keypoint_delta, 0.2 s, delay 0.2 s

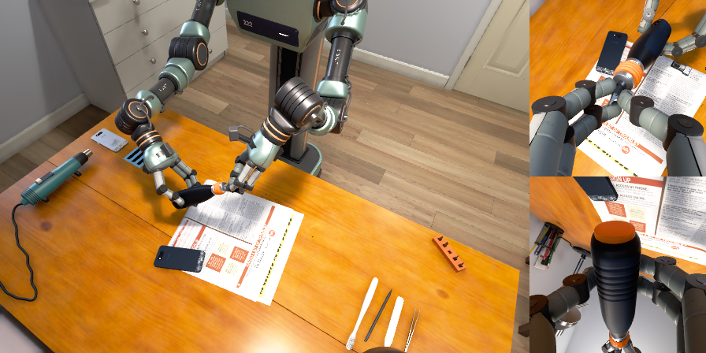R -183 664 465, 56 53 -63, 49 40 78, 29, tips 0 -24 145, 12 22 146, -12 21 146. L -59 574 435, -56 80 -23, -14 18 97, 0, tips 0 8 145, 12 -10 147, -12 -3 145. Camera 799, 2 78 62, 100 -2 0

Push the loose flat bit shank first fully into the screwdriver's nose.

R500500500508505512493493488t500528489i500479493m500475489 L500500500499501506500499495t500504500i500497499m500495500
